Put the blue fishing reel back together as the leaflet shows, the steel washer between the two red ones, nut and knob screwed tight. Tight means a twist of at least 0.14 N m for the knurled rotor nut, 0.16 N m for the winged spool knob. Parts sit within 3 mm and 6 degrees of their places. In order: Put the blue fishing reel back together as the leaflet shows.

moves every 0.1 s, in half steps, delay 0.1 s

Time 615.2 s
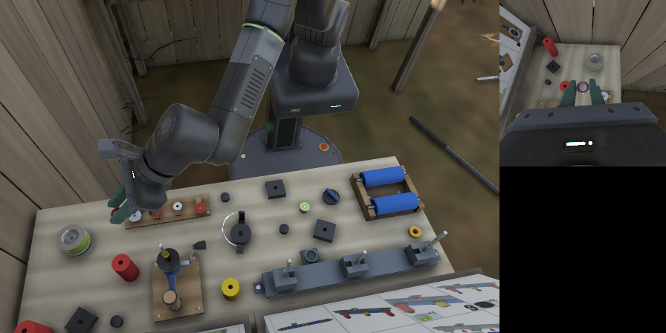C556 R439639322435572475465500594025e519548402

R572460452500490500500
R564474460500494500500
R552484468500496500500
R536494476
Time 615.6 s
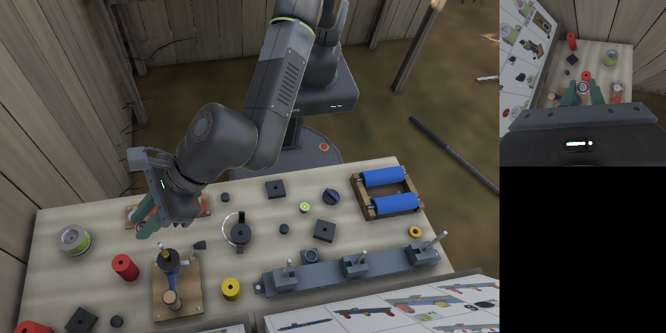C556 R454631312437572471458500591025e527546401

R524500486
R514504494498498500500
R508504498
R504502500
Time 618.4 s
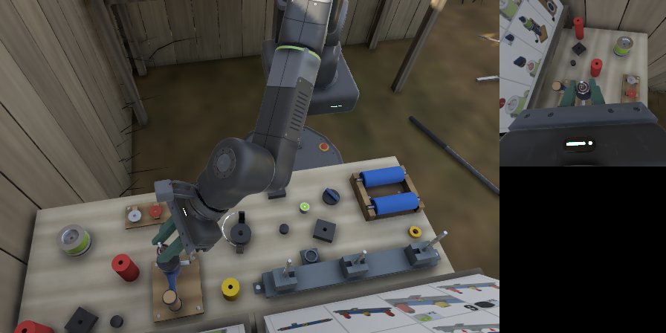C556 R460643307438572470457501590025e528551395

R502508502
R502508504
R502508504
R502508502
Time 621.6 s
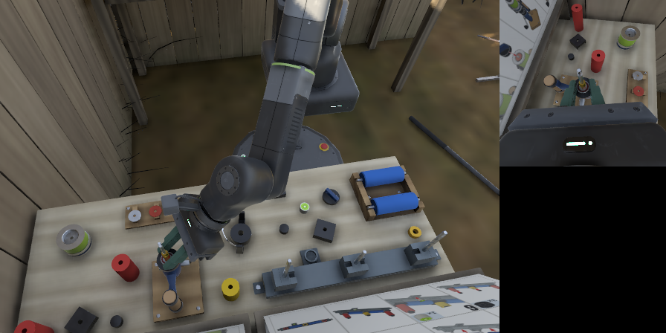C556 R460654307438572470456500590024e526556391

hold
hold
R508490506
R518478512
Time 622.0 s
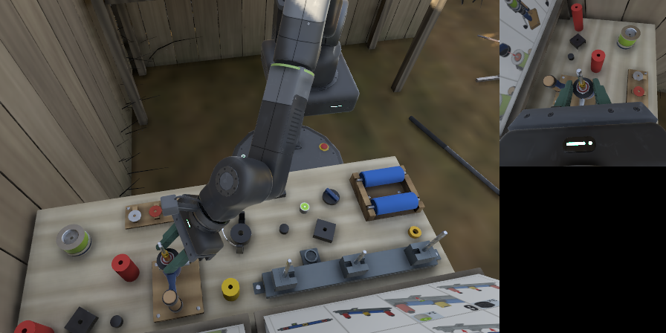C556 R460654307438572470456500590038e526556391

R530474518502504496500
R542480526506510486500
R548490532510516478500
R548500536510518474500
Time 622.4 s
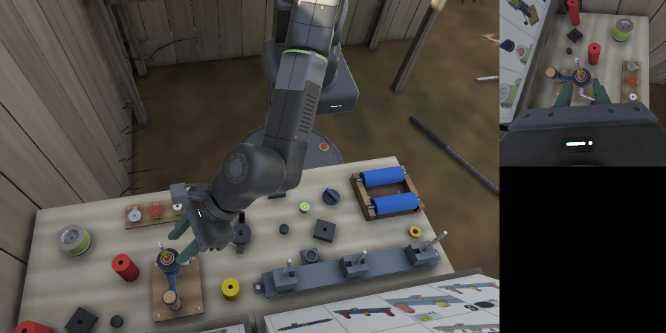C556 R467650312442577475461501592038e530552394

R546508534510518472521
R544510532510520472500
R544514530508520470540
R542516528508520470540
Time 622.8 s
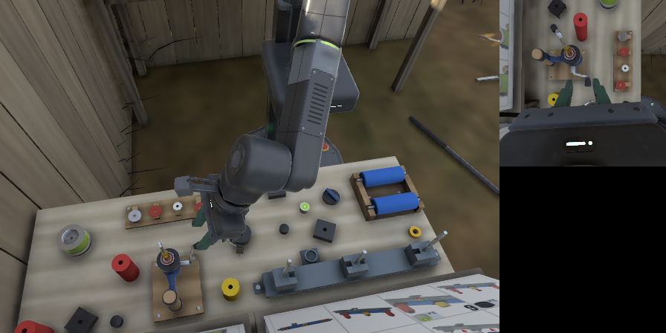C556 R476651318454588487473501596038e533549396

R538514528506520470540
R538516528506518470538
R540518528504518470523
R542524528502518470500
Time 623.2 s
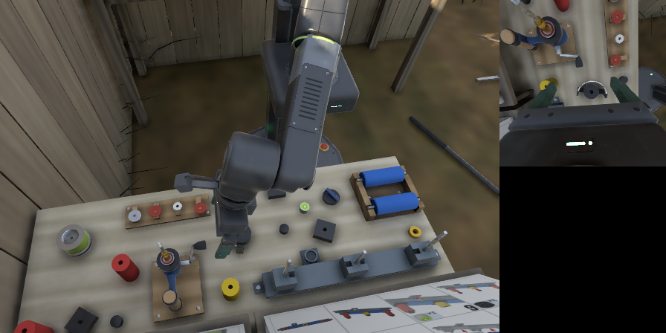C556 R486656324477597497490500599110e533549396

R538524526502518472500
R534524522502514478500
R526522518500510484500
R518520514500508488500
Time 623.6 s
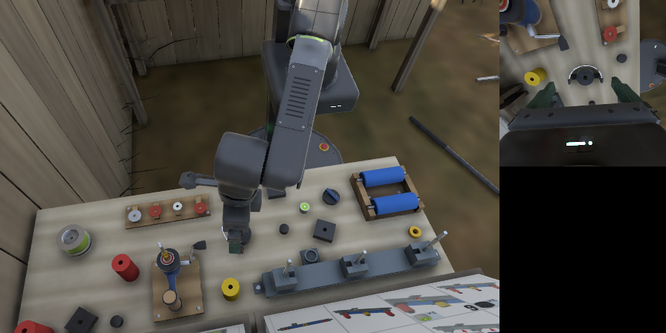C556 R494662329496600500502500600110e531549396

R510516508
R506512504
R504506502
hold
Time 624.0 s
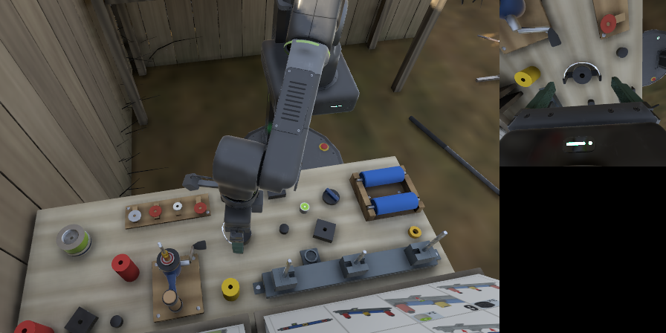C556 R496665330500600500504500600110e530550396

hold
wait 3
R502512502
R504526502
R504534500
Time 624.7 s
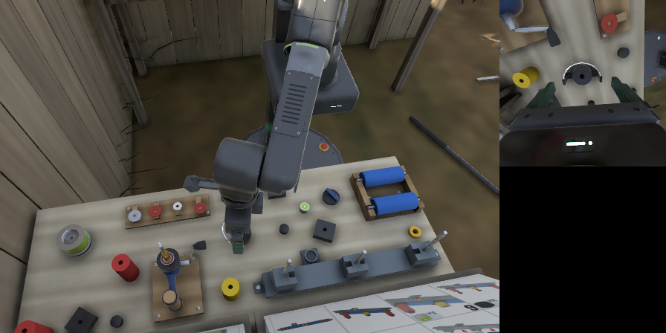C556 R496667330500600500504500600110e530551395

R502532500
R500524502
R500512502
R502504502
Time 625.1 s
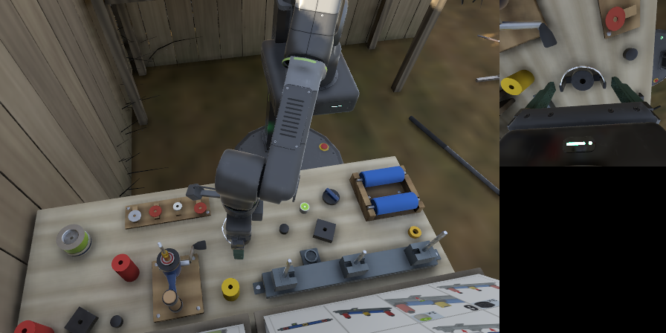C556 R496674330500600500504500600110e530554392

hold
hold
R502498502500500500467
hold
hold
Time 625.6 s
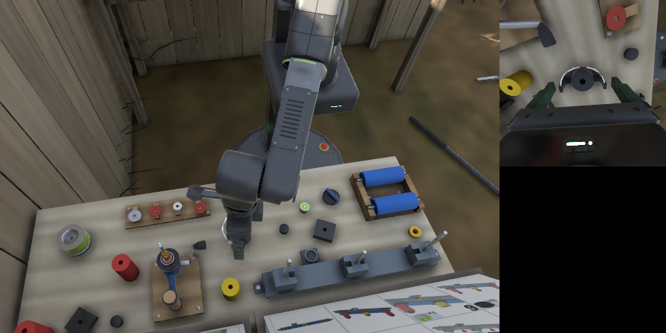C556 R496674330500600500504500600109e530554391

hold
hold
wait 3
R500480502
R500458502500504500500
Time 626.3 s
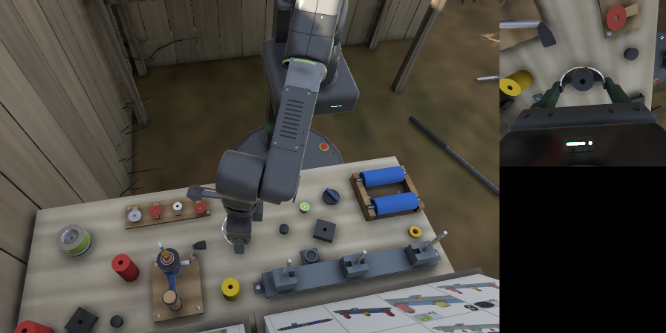C556 R496674330500600500504500600085e530554391

R498430500500518500500
R494410498500534500500
R488402494500544500500
R482402490500552500500
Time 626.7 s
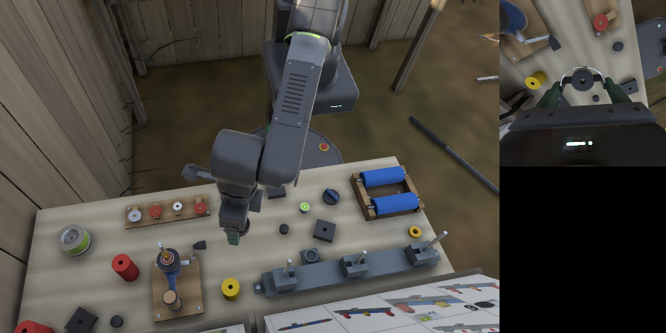C556 R495658329500600500522500597085e531549397

R476410484500554500500
R472418482500554500500
R466424480500556500500
R460430476500556500500
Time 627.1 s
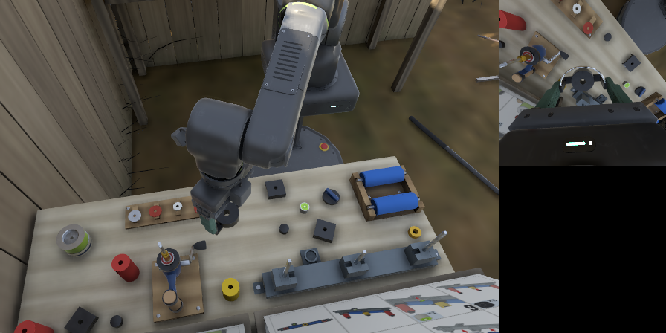C556 R489638325500600500560500580085e530545402

R454436472500554500500
R446440466500554500500
R436450458500554500500
R428462454500552500500
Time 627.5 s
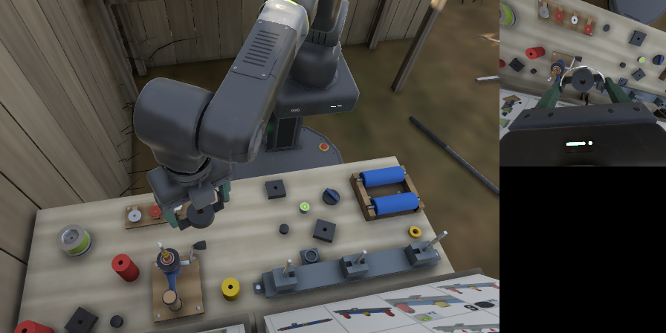C556 R477624318500600500588500547085e525550398

R432488458500542500500
R442508466500530502500
R464520478498518502500
R484522490498508500500
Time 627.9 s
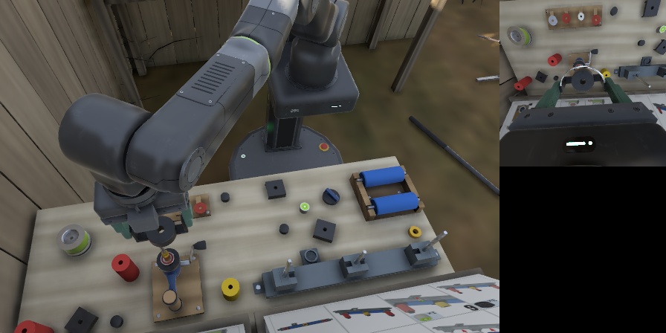C556 R463623309500600501598500520085e515565387

R494516498
R500512500
R502506502
hold
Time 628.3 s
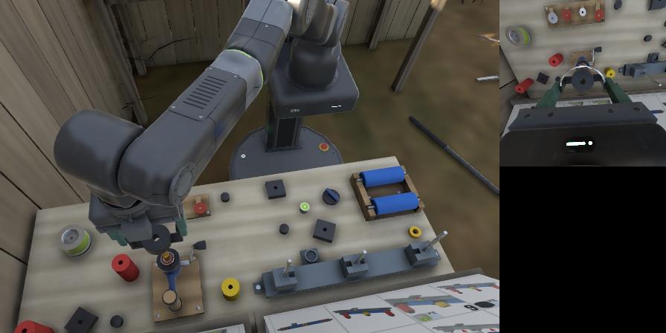C556 R462627308501600500598499518085e513568385

hold
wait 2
R502510502
R504524502
R504534502
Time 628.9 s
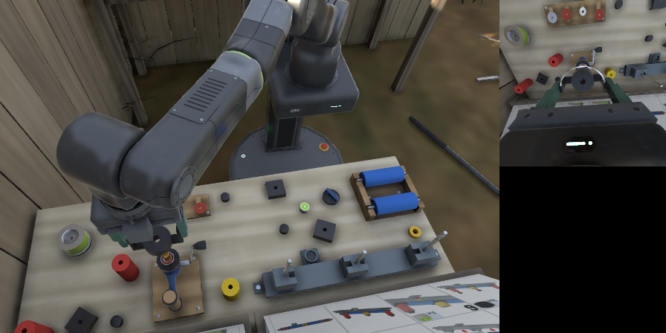C556 R462629308500600500598499518085e513568385

R502536502
R502532502
R502524502
R502516504
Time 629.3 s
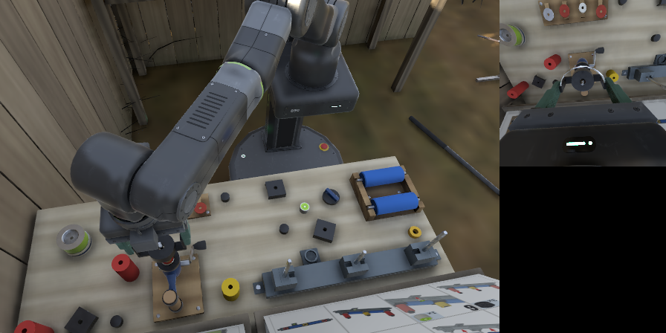C556 R462637308501600500598499518085e513569384

R502508504
hold
R502498502
hold
hold
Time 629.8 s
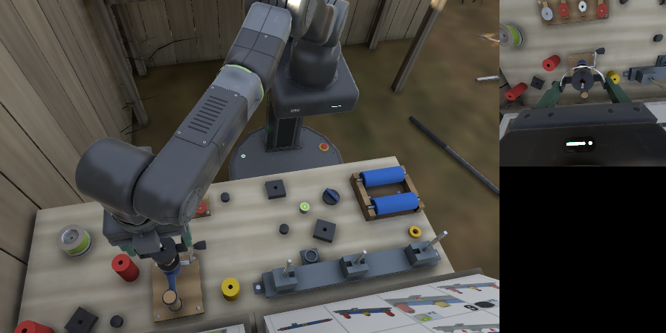C556 R462639308500600500598499518085e513569384

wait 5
R500498502
R500500502
R500504502
R502506502
R502508502
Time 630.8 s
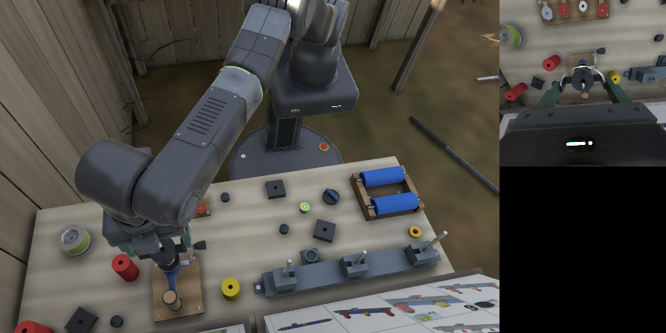C556 R462639308500600500598499518085e513569384

R502508502
R502508502
R502508504
R502506504
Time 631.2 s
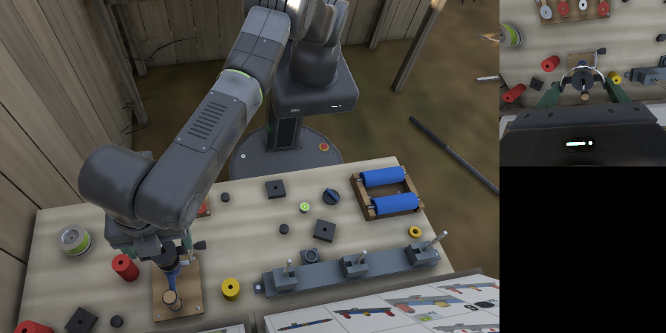C556 R462642308500600500598499518085e513570384

R502504502
R502502502
R502502502
R502502502
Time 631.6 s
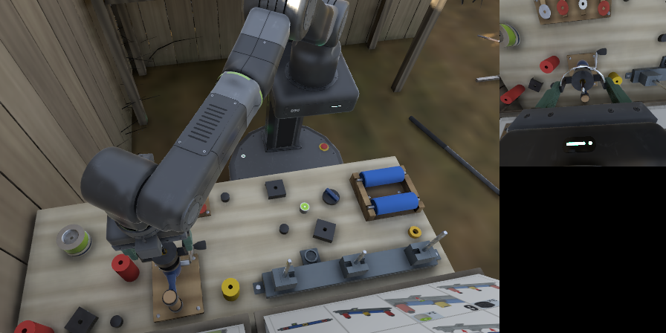C556 R462643308501600500598499518085e513570383

R502504502
R502506502
R502508502
R502506504
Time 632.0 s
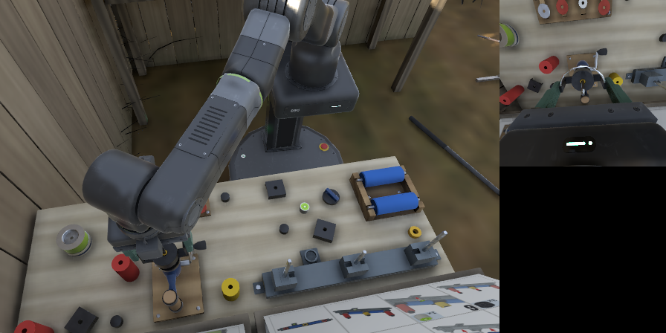C556 R462645308500600500598499518085e513570383

R502506504
R502506502
R500508502
R502504502
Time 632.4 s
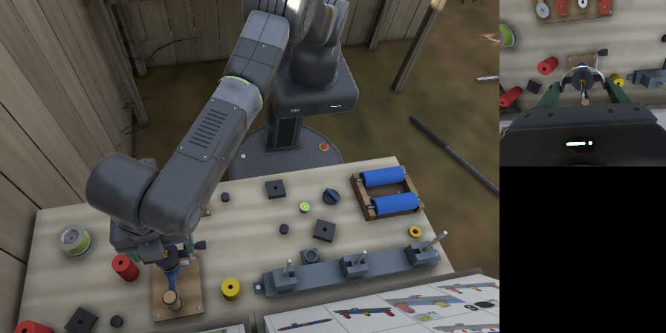C556 R462647308501600500598499518085e513570383

R502500502
hold
hold
R502500502500500500517
hold
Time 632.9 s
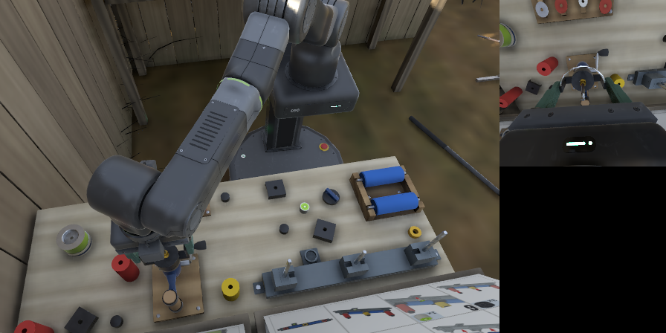C556 R462648308500600500598500518085e513571383

hold
hold
hold
hold
R502486502
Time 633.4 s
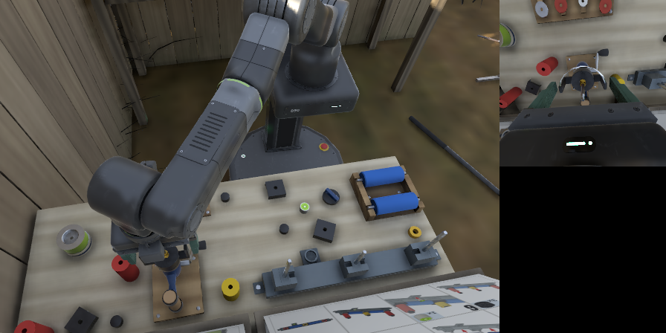C556 R462648308500600501598499518102e513571383

R502470502
R508452504
R518436506
R540432510
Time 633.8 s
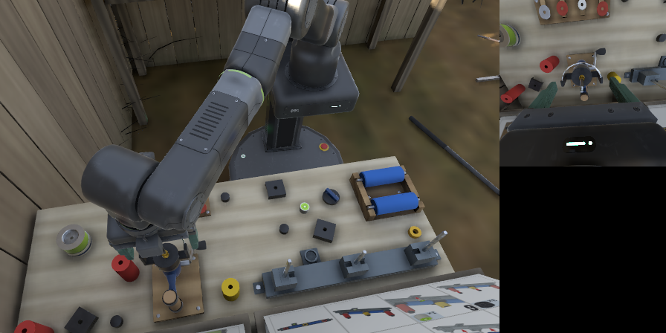C556 R462642308500600500598500518102e513569384

R566440514
R588456518
R598470520
R602482522
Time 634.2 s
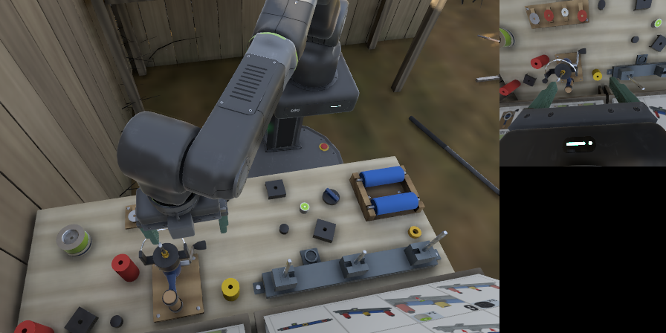C556 R478629311500600500598500518102e522558390

R604492522
R604498522500500500497
R604502522
R604506522
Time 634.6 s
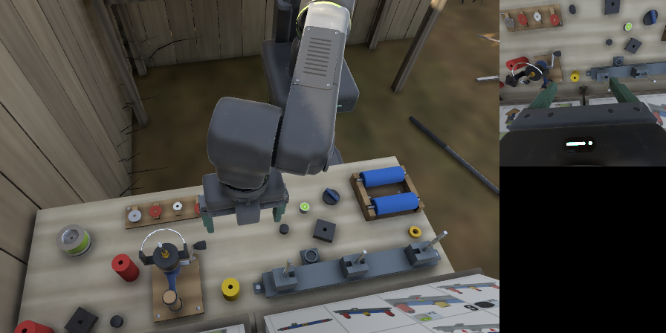C556 R501628315500600500598500518102e534548398

R602510520
R602514520500500500478
R602516522
R602518522500500498486
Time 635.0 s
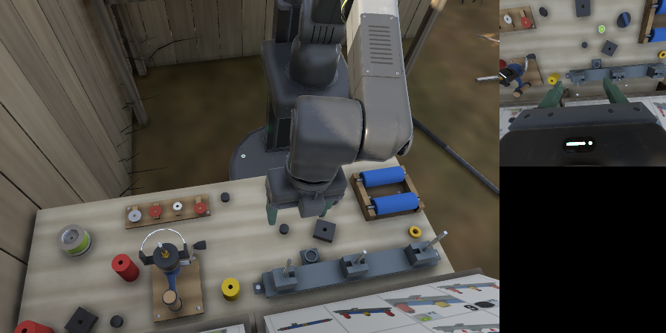C556 R524631319499600500598501518077e544542404

R600522520
R600526520500500500489
R600528522
R598530522500500498493
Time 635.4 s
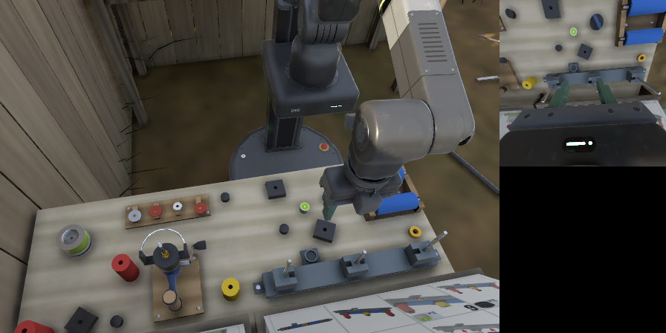C556 R546637324499600500598501518053e554540407

R596534520
R594538518500498500500
R592542518
R590546520
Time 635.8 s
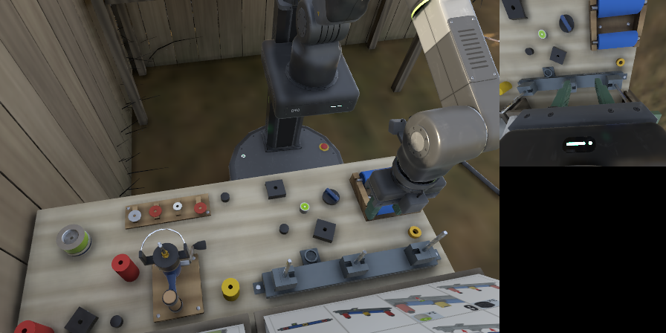C556 R568645328499600500598501519046e563540408

R588550520
R584556518
R578564516
R566566514
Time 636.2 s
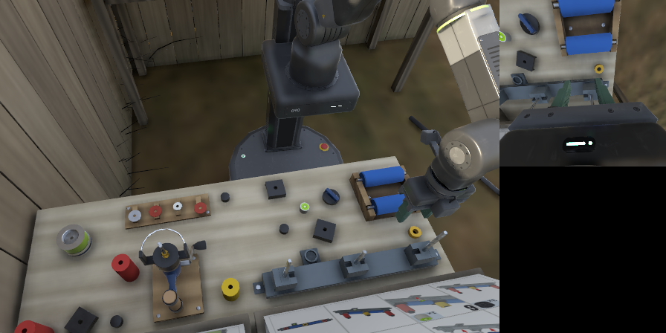C556 R587657332499600500598501519046e573543406

R548564510
R530556508
R514542506
R506526504
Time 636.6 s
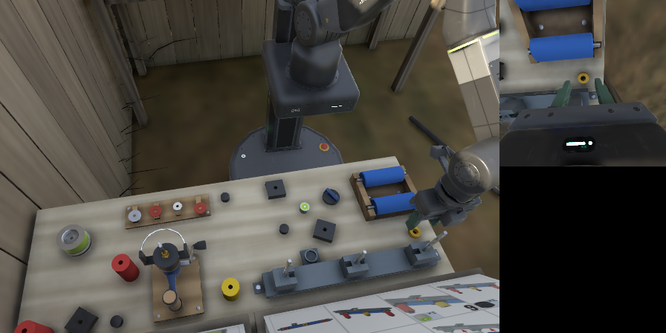C556 R597671333499600500598501519046e581550401

R502516502
R500510500
R498504502
hold
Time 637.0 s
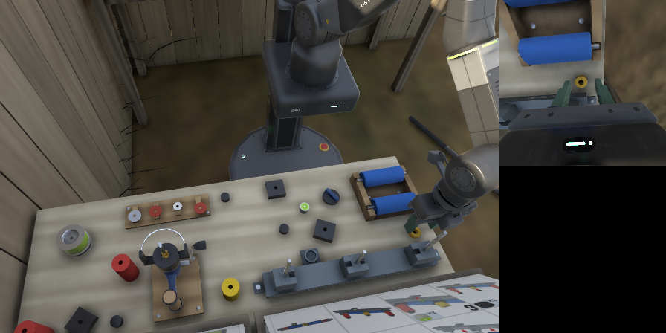C556 R598675334500600500598500519046e583552399

hold
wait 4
R496500500
hold
hold
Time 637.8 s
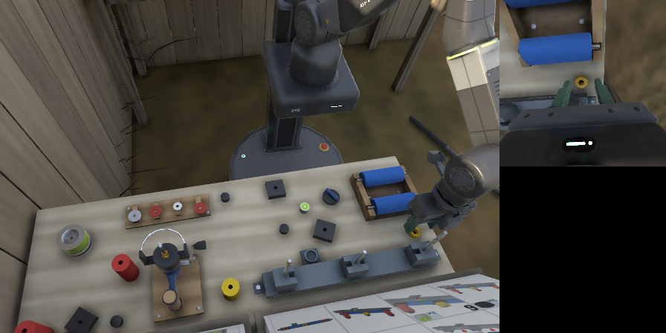C556 R597675334500600500598500519046e583552399

hold
R496506498
R494516494
R496518496
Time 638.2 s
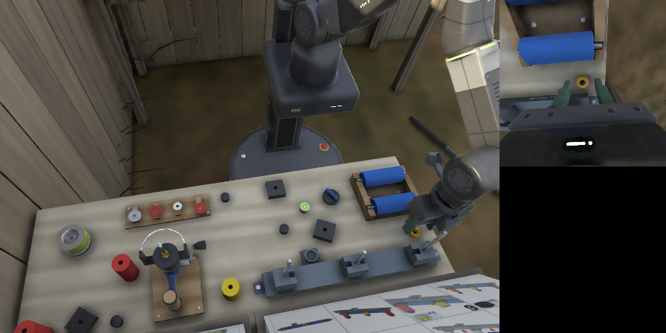C556 R597676333500600500598500519046e583553398

R498516500
R498512502
R498508502
hold
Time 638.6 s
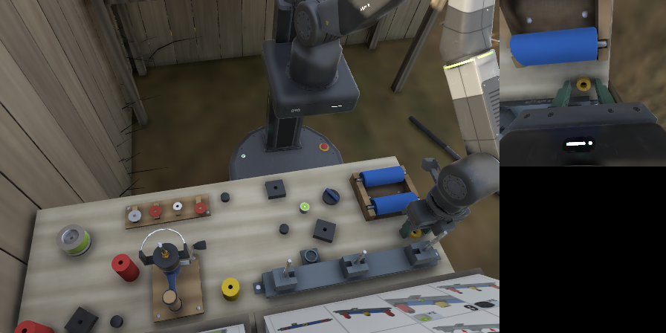C556 R596680332500600500598500519046e583555396

hold
R500498500500500500469
hold
hold
R498498502
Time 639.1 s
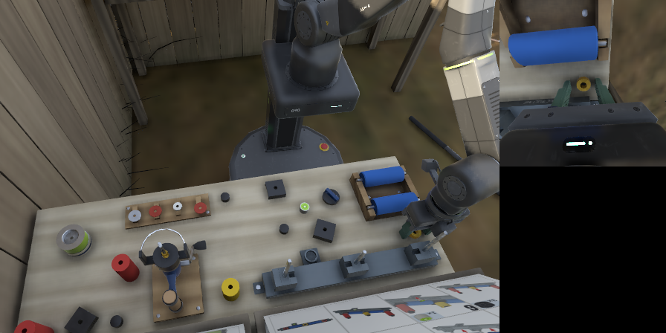C556 R596680332500600500598500519046e583555396

hold
hold
hold
hold
R498480502
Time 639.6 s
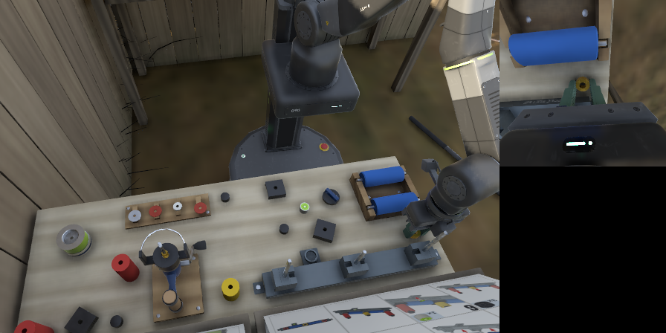C556 R596680332500600500598500519026e583555396

R496458502
R486434500
R472418496
R454412494
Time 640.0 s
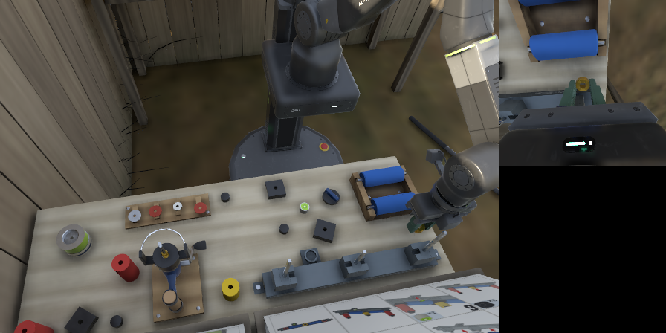C556 R595672332500600500598500519026e581551400

R438418490
R426428488
R416436486
R410444486
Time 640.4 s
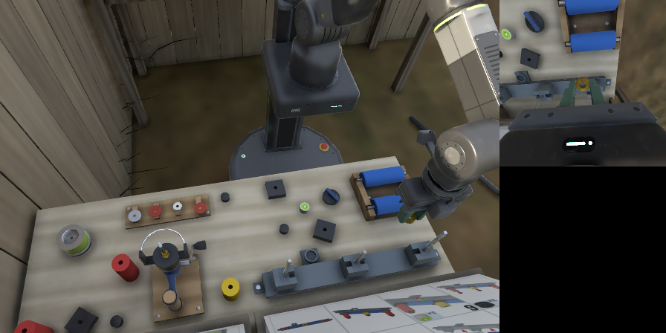C556 R582654330500600500598500519026e571543406

R408450486
R404456486
R402462484
R402466484
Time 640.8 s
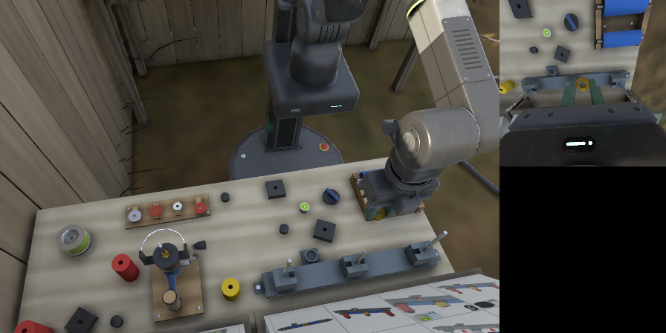C556 R559642326500600500598500519026e561540408

R400470484
R398474484
R398476484
R400478484
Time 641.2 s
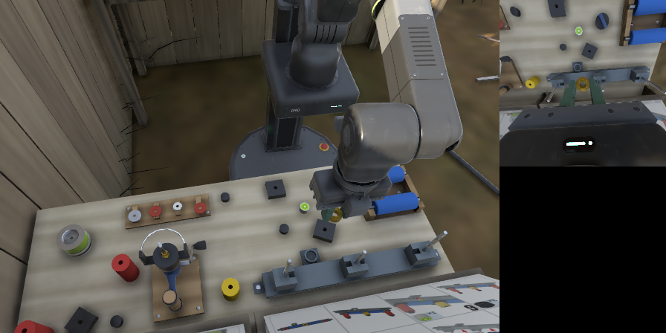C556 R536635321500600501598500519026e552540406

R400482484
R398484484
R396484484
R398488484
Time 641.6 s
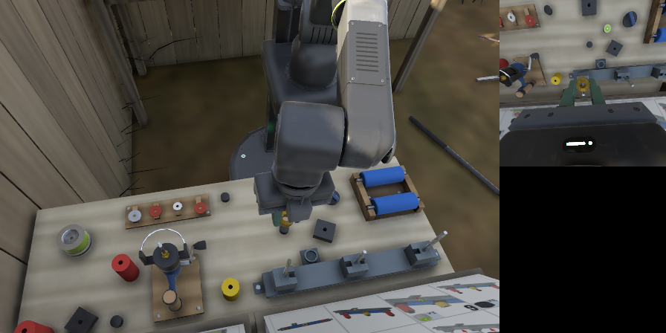C556 R514631317500600501598500519026e542544402

R398490482
R398492482
R398494484
R398498484
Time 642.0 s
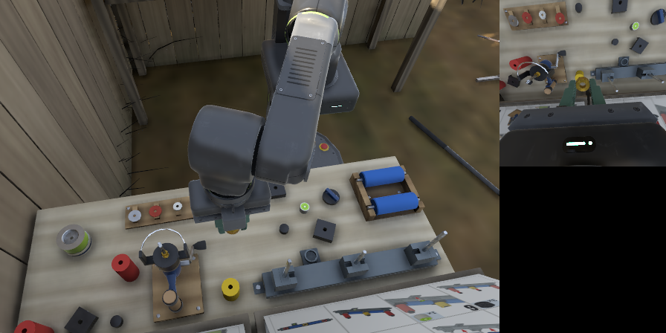C556 R490630313500600501598500519026e531550395

R400500484
R412502486
R426504490
R448506494
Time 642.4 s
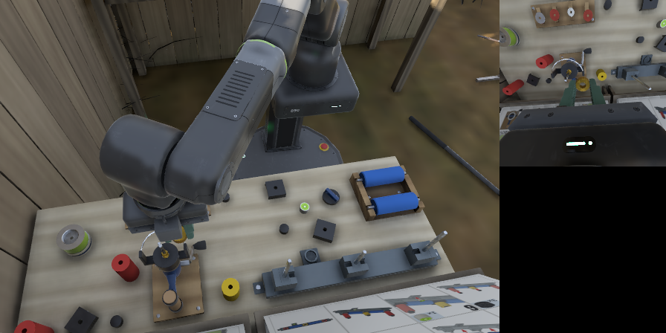C556 R469630309500600501598500519026e519561388

R466506496
R480506498
R488506500
R496504502
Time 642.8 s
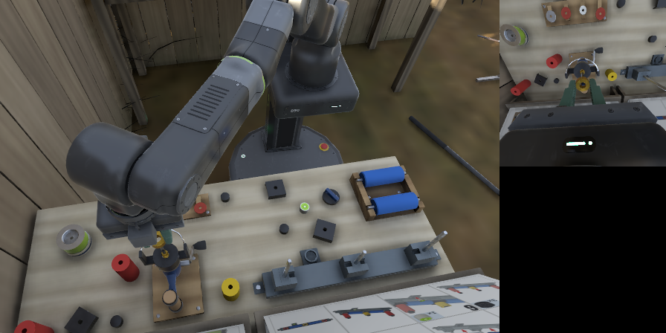C556 R462632308500600501598500519026e514568385

hold
hold
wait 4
R506496502
hold
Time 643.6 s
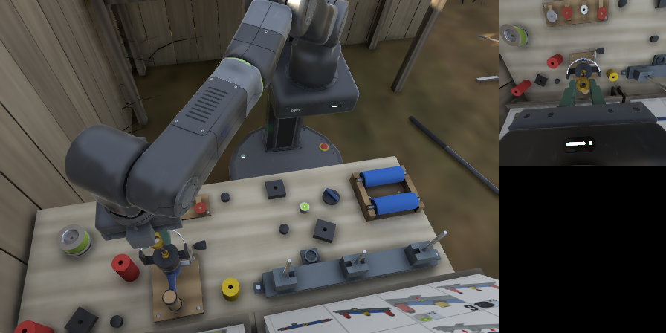C556 R461633308500600500598500519026e513568384

hold
hold
R500510502
R500524504
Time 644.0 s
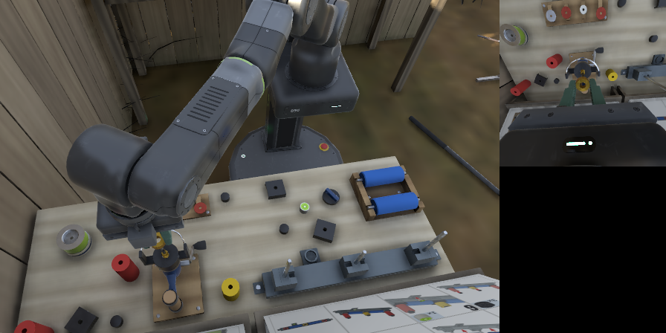C556 R462633308500600500598500519026e514568384

R502534504
R502536502
R502532502
R502526502
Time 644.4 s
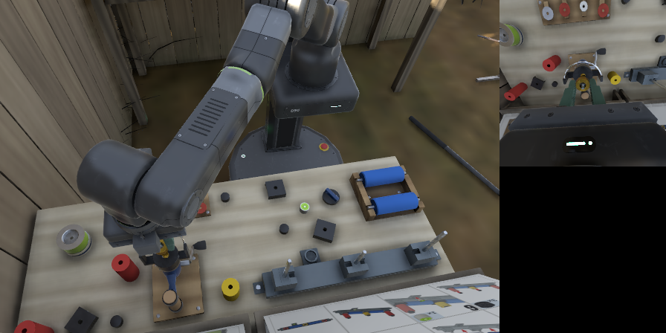C556 R462641308500600501598500519026e513569384

R502516502
R502510502
hold
R502500504
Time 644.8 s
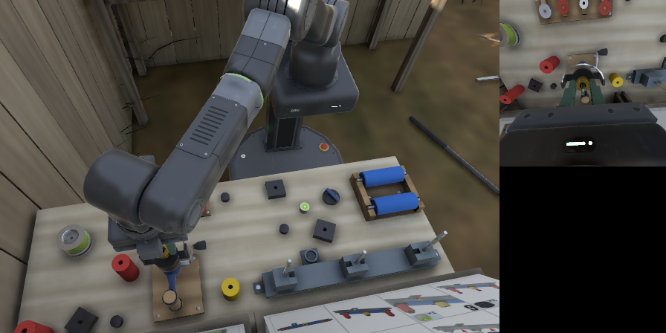C556 R462644308500600500598500519026e513570383

hold
hold
R502496502
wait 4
R502498502
R502500502
R502504502
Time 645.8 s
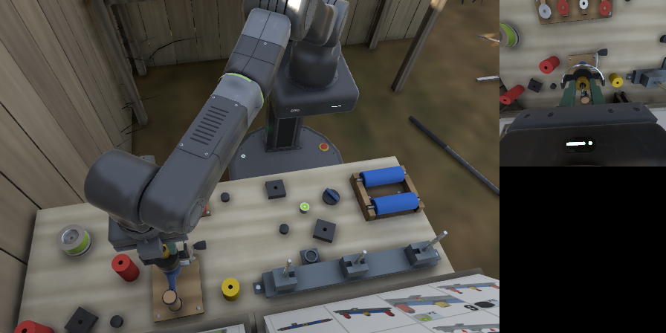C556 R462645308500600500598500519026e513570383

R502506502
R502508502
R502508502
R502508502
